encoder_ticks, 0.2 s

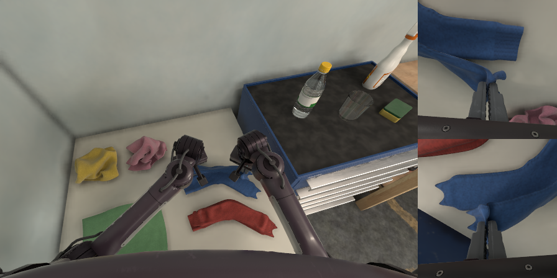R joints 1 5 -18 102 -8 -96 58, 454 -136 872, 12 -8 -99, 51 86 -1, 3. L joints 10 11 -42 97 25 -92 41, 467 74 871, 23 10 -97, -41 91 0, 3. Torso joints 830. Base. Head 0 54. Camera 127 0 1531, 58 0 -82, 0 -100 0
2058,2110,1840,3209,1951,955,2706,3,2158,2168,1569,3157,2330,1006,2518,3,830,0,0,2048,2047,2668

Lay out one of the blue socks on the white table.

2015,2129,1837,3229,1955,980,2710,0,2136,2183,1539,3166,2342,1025,2539,0,830,0,0,2048,2047,2667
